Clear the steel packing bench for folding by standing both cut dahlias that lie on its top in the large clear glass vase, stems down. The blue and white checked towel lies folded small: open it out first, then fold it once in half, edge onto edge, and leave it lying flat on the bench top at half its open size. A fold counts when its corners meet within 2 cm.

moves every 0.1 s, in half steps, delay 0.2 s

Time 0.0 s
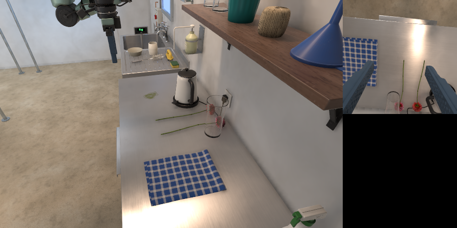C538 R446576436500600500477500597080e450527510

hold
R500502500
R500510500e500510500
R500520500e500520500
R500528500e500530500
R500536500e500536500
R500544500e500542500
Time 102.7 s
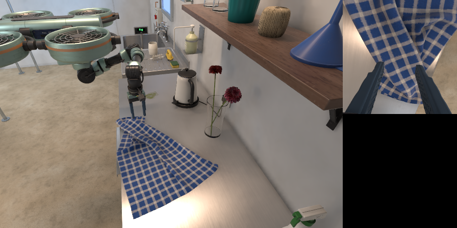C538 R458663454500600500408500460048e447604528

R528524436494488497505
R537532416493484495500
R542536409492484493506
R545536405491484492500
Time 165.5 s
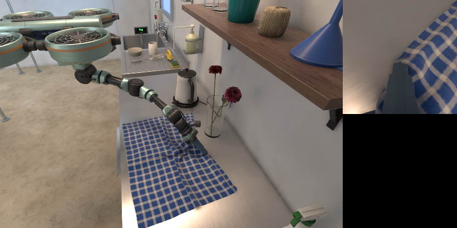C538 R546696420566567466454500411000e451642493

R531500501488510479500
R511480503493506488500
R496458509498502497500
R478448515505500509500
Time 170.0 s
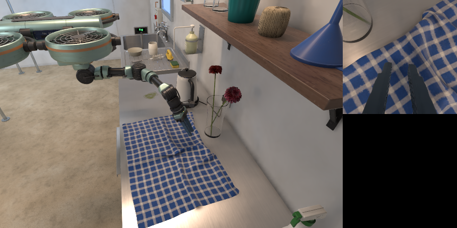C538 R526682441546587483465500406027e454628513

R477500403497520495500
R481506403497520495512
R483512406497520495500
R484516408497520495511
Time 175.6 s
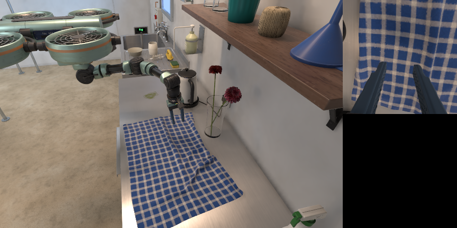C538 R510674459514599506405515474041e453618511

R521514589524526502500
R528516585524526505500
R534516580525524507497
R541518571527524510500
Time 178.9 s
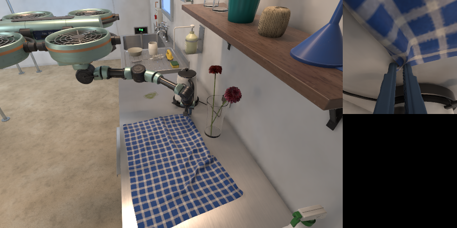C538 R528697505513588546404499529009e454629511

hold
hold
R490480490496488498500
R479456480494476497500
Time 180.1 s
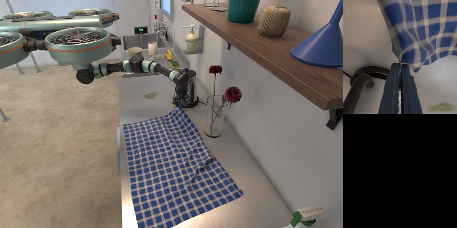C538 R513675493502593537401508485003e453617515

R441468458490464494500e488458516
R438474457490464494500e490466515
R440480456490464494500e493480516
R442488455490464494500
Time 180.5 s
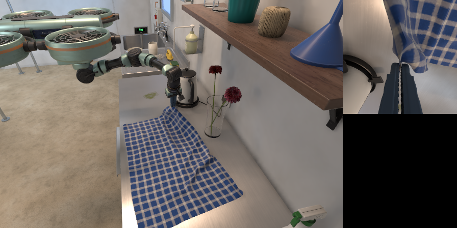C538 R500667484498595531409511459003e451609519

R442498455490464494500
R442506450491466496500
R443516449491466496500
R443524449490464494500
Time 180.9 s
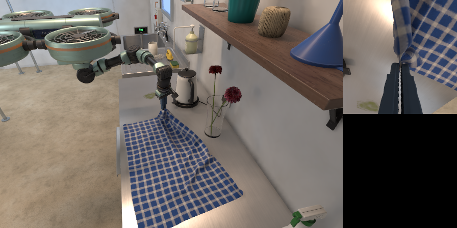C538 R487665474495597523424511436003e449605522

R444532451490464494500
R447536452492464493500
R450540453492464493500
R452544456490466494500
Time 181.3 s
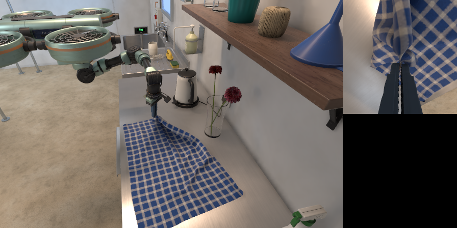C538 R475671463495599514444509418003e449606523

R458548462490466494500
R462550466490466494500
R468548472491470496500
R475544480493476495500
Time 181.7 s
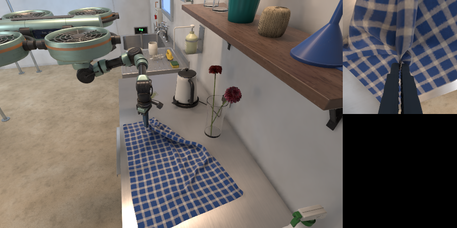C538 R465681454497600507467505406003e450609523

R479540484495478496500
R482534485494482497500
R490522490496490498500
hold
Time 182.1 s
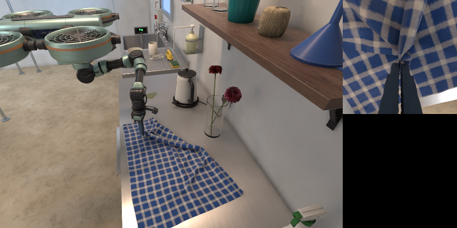C538 R460690449500600501486501401003e451612522

hold
hold
R496512498
R494524494
R497520495
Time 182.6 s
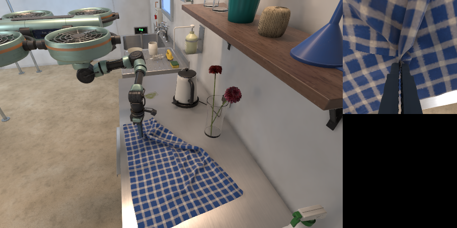C538 R459692448500600500488500401003e451613522

R499506498
hold
R500500500
hold
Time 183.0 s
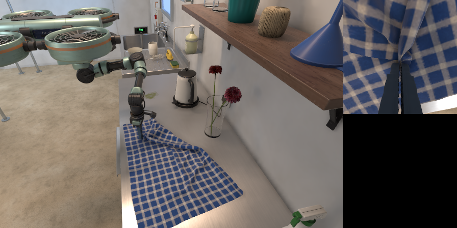C538 R458695447500600500488500401003e452615520

R499502498500500500507
R500504496
R498506492500500500513
R499504489
R498500485
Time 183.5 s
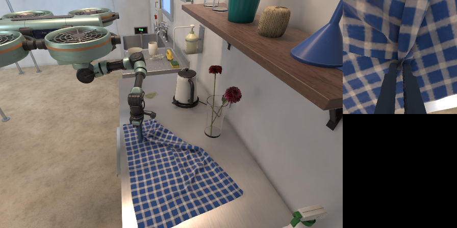C538 R458696447501600500488500401009e452615520

R496498472
R494490465500500500512
R496460472
R502432492500502500512
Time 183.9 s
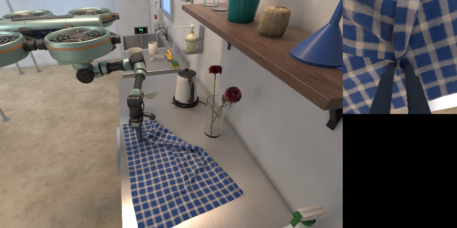C538 R457696443501600500488500401016e452616516

R509430520498514501500
R519444545500526500508
R523462556500532500500
R522478559500534500507
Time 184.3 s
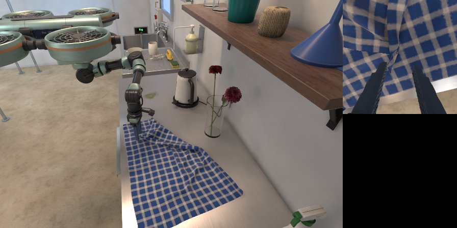C538 R458684441500600500484500401039e451610516

R521490562501534502500
R520496560501534502506
R519502558500534500500
R519506558500536500507
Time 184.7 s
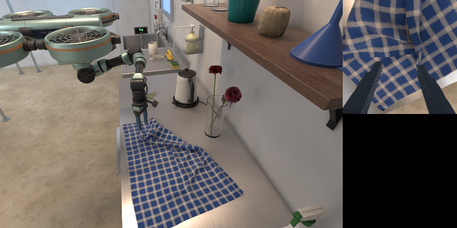C538 R463679454500600500460500408054e449608528

R519506558500536500500
R517510555502532499500
R511528540502524499500
R507540524500516500500
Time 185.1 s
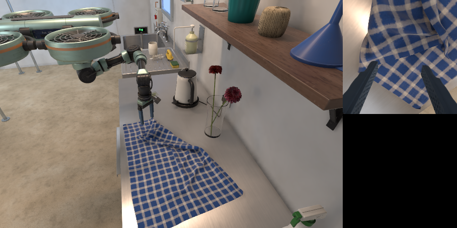C538 R467679467500600499437500422067e445610539

R504526511
R502508503500502500503
hold
hold
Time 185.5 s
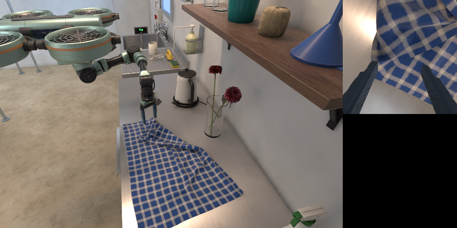C538 R469685473500600500427500431067e443614544

hold
hold
R512522484500500500486
R522542474500500500480
R520548475
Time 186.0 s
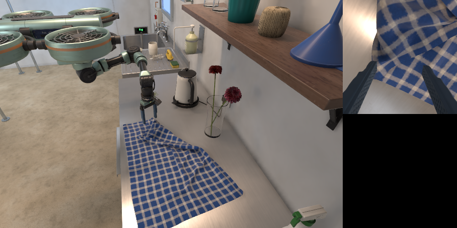C538 R469685473500600500427500431070e443614544

R515542482
R507534489
R502526496
hold
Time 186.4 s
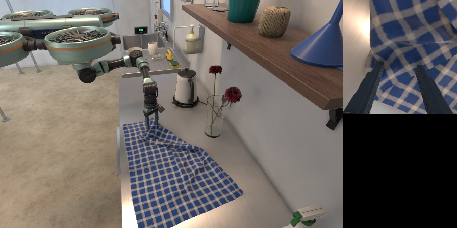C538 R473695468500600500427500432050e447619538

R500506500
hold
hold
R497506515
R493506532
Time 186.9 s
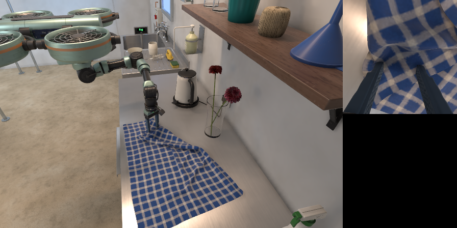C538 R473697468500600500427500431050e448621538

R489506545
R487506554503502501500
R486506561
R484506564501502502500e466504557
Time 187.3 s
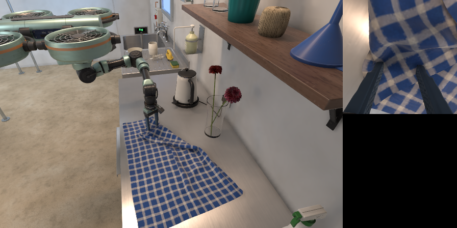C538 R472697473501600499427500432050e445620543

R482506570
R483506572503502501500
R483506572
R482506573501502502500
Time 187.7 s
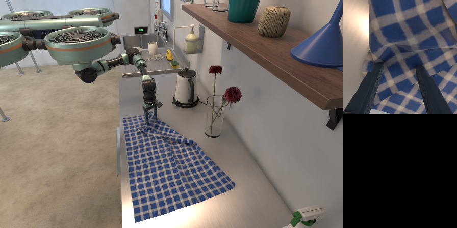C538 R469697486500600499426500433050e438620554

R482506573500502500500
R483506567502502499500
R485506562503502501500
R486506556
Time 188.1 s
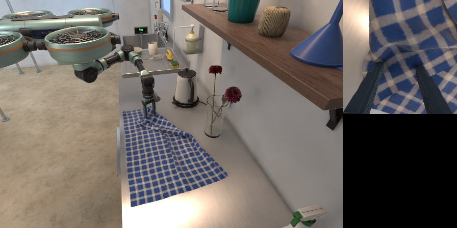C538 R465697501501600499425500434050e428618565

R487506549501502502500
R489506541
R493506525
R497506511503500501500
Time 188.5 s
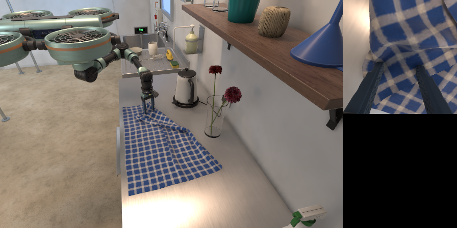C538 R463697512500600499424500435050e419618572

hold
hold
R495506519
R492506534
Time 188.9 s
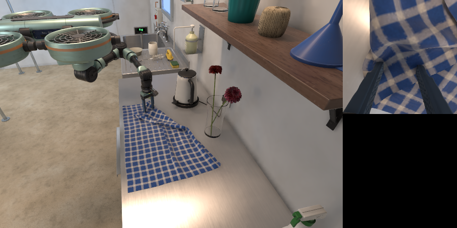C538 R462697515500600500424500435050e417617573

R488506548
R488506555500502500500
R486506561
R486506564
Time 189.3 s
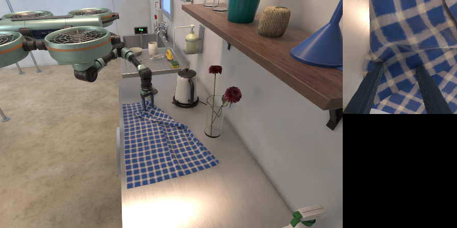C538 R461697521500600500424500435050e412617576

R485506562503502501500
R485506559
R488506551
R492506542
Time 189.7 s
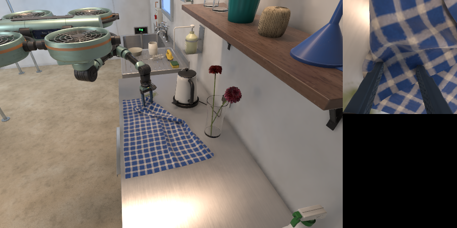C538 R458697533501600499423500436050e401616580

R494506526
hold
hold
hold
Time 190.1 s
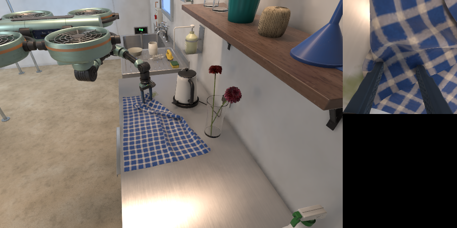C538 R457697541500600500423500436050e395616581

R498476504
R500448500500500500497
R510430478500500500500
R524428454
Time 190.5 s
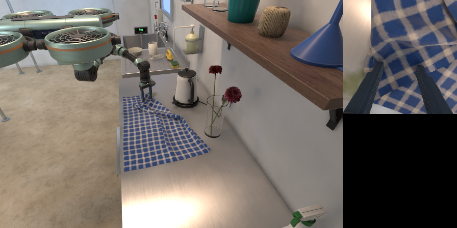C538 R456694542500600500423500436050e395614581

R543442422500498500500
R555458399500498500496
R559464390500498500500
R561468389499498498500
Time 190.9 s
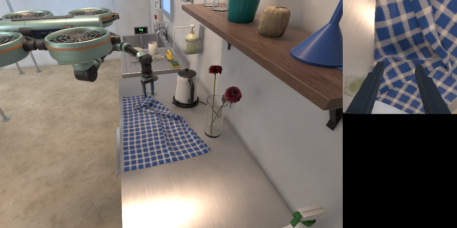C538 R463680529500600500423500436043e402607577

R564472390495496496500
R566478391494496494497
R567486392491496492500
R572492392489496488500
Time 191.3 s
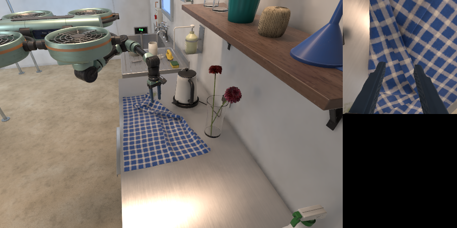C538 R477673505502600498425500434040e424604564

R576500395485496486500
R577506396483496482500
R579510400482496480500
R581512401479496480500
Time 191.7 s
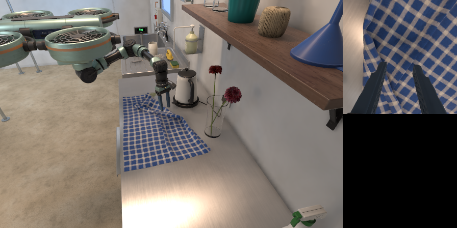C538 R493672481510599490427500432040e439606548

R581514401478496478500
R582516402478496478500
R583516407478496478500
R586518412477496476496
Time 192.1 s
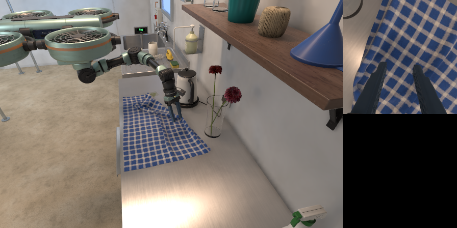C538 R510674459524594476429500429040e447612535

R590520423477496476500
R594522435478496478492
R597524444478496478500
R592526455481496479500
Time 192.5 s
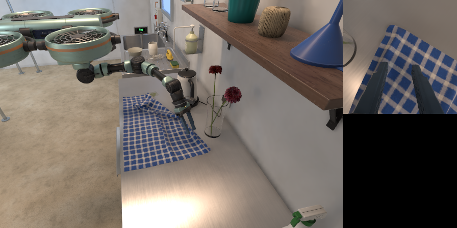C538 R529679440539584462431499427032e452621521

R567538473486496483500
R541548488491496489500
R521532497496498493500
hold
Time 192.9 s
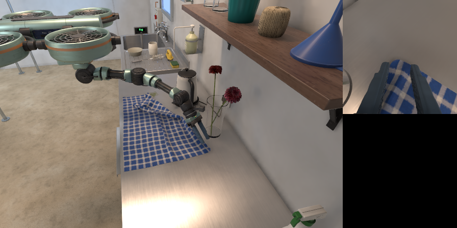C538 R545686431550573454433498425032e454632506

hold
hold
hold
R500522507502498503500
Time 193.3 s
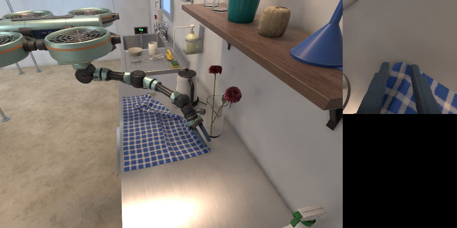C538 R547688431551572453434499425032e453635504

R499540514503496505500
R499540510504498502500
R499528503503500501500
R500516500
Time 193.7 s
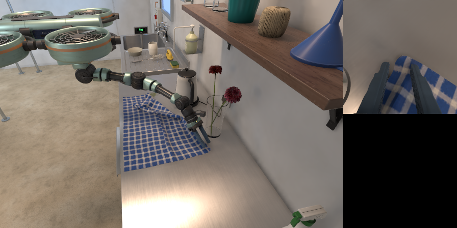C538 R547694433551574455435498424032e453636503

hold
hold
R497504499500500500490
R495504496500500500490
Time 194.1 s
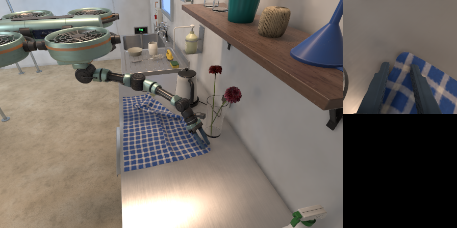C538 R547696433550574456435499424032e453638502

R494504494501500502490
R493504492501500502490
R493504492501500502490
R495504496500500500494
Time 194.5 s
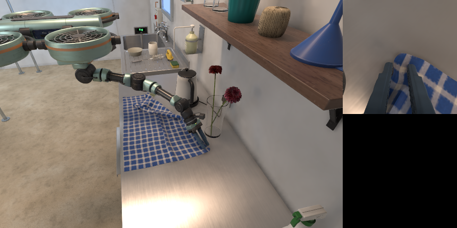C538 R546696432550574455435498424016e453638503

R493504492500500500494
R493504495
R495504496
hold
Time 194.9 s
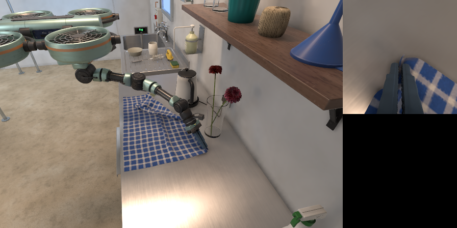C538 R545696430551574455435499424004e453638503

hold
hold
R480478502506508503500
R460452507512514505500
R444434511515520505495
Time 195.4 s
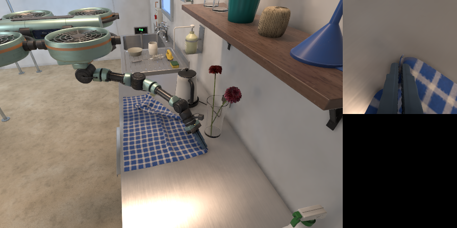C538 R544696430550574456434499424004e453638503

R431430512517524506500
R422434508517526506500
R414442503518526508500
R408452500520526507500
